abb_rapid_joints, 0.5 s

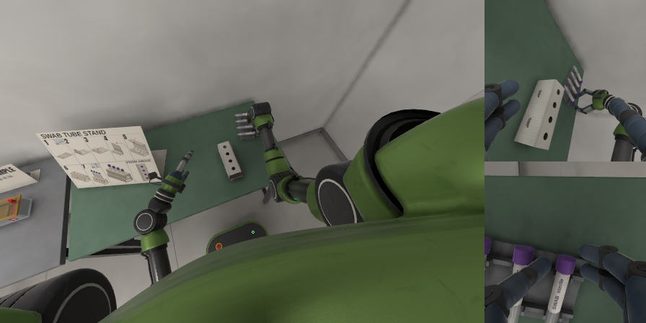R joints 8 15 86 2 -63 163, 617 -318 40, -4 -15 -99, -99 -9 5, 29, tips 0 -24 146, 12 23 147, -12 23 146. L joints -1 -31 131 96 -44 74, 443 75 225, 75 -48 -45, 17 -52 84, 93, tips 0 56 146, 12 -55 146, -12 -54 147. Torso joints 646. Base. Camera 91 -23 832, 42 -16 -89, -36 -93 0
T_ROB_R: MoveAbsJ [8.4,15.4,85.6,2.0,-63.3,162.9], vmax, fine, tool0;
T_ROB_R: g_MoveTo 29.3;
T_ROB_R: Set_thumb [0.0,-23.5,145.6];
T_ROB_R: Set_index [11.5,22.8,146.5];
T_ROB_R: Set_middle [-11.5,22.8,146.4];
T_ROB_L: MoveAbsJ [-0.8,-31.3,130.8,96.2,-44.0,73.7], vmax, fine, tool0;
T_ROB_L: g_MoveTo 93.0;
T_ROB_L: Set_thumb [0.0,55.5,145.5];
T_ROB_L: Set_index [11.5,-54.9,146.3];
T_ROB_L: Set_middle [-11.5,-54.2,146.6];
Set_torso [646.3];
Set_base [0.0,0.0,0.0];

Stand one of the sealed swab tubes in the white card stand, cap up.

T_ROB_R: MoveAbsJ [8.4,15.3,84.2,2.0,-61.7,162.8], vmax, fine, tool0;
T_ROB_R: g_MoveTo 27.9;
T_ROB_R: Set_thumb [0.0,-21.2,145.6];
T_ROB_R: Set_index [11.5,20.4,146.5];
T_ROB_R: Set_middle [-11.5,20.9,146.4];
T_ROB_L: g_MoveTo 92.6;
T_ROB_L: Set_thumb [0.0,56.2,145.5];
T_ROB_L: Set_index [11.5,-54.5,146.4];
T_ROB_L: Set_middle [-11.5,-54.1,146.6];
Set_base [0.2,0.1,0.0];
